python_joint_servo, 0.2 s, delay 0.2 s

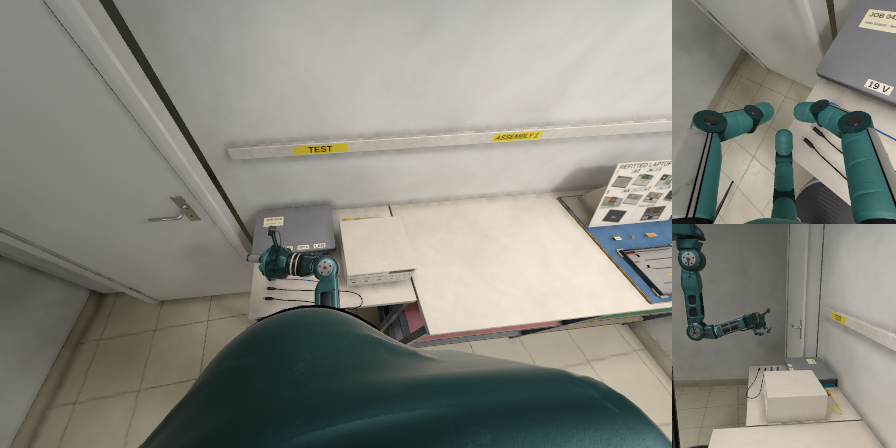R joints 15 -5 115 84 -80 90, 460 111 1070, 54 56 -63, -6 -72 -69, 24, tips 0 -20 152, 17 10 152, -17 10 152. Torso joints 821. Base. Head -17 55. Camera 99 -21 1705, 55 -17 -82, -30 -96 0
arm.servo_j([0.267, -0.096, 2.004, 1.468, -1.393, 1.562])
arm.gripper.move(0.024)
arm.move_thumb(0.000, -0.020, 0.152)
arm.move_index(0.017, 0.010, 0.152)
arm.move_middle(-0.017, 0.010, 0.152)
torso.move(0.821)
base.move(0.000, 0.000, 0.000)
head.move(-0.300, 0.960)

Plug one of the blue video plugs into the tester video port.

arm.servo_j([0.267, -0.096, 2.008, 1.467, -1.393, 1.567])
arm.move_index(0.018, 0.010, 0.152)
arm.move_middle(-0.018, 0.010, 0.152)
torso.move(0.781)
head.move(-0.297, 0.959)
